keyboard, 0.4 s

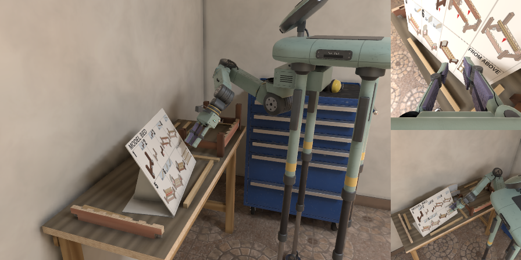R -20 514 1196, -56 74 -37, -55 0 83, 32. Base. Camera 660, -1 36 93, 100 2 0

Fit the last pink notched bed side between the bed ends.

> d11 r14 s33 e7 l1
